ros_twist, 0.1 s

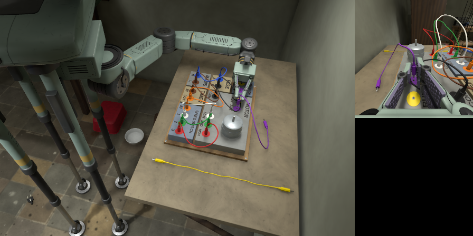R 702 -20 99, -33 -92 -23, -94 34 0, 11. Base. Camera 405 -749 845, 5 65 -76, 100 -8 0

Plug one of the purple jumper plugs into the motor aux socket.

twist: {linear: {x: 0.005, y: 0.001, z: -0.022}, angular: {x: 0.00, y: 0.00, z: 0.00}}
gripper: {position: 0.000}
cmd_vel: {linear: {x: 0.000, y: 0.000}, angular: {z: 0.00}}
